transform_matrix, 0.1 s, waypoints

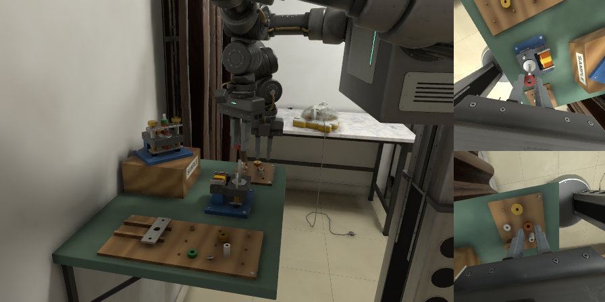R 340 -168 65, 0 0 -100, -100 4 0, 22. L 404 38 170, 0 0 -100, 75 -66 0, 22. Base. Camera 365 804 435, 9 -93 -35, -99 -10 2
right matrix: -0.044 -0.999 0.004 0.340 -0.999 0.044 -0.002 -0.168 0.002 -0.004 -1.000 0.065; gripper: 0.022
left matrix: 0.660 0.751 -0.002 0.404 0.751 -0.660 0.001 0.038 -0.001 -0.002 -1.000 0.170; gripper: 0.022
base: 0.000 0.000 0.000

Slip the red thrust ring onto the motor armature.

right matrix: -0.044 -0.999 0.005 0.340 -0.999 0.044 -0.001 -0.167 0.001 -0.005 -1.000 0.065
left matrix: 0.660 0.751 -0.001 0.404 0.751 -0.660 0.000 0.037 -0.001 -0.001 -1.000 0.160; gripper: 0.012
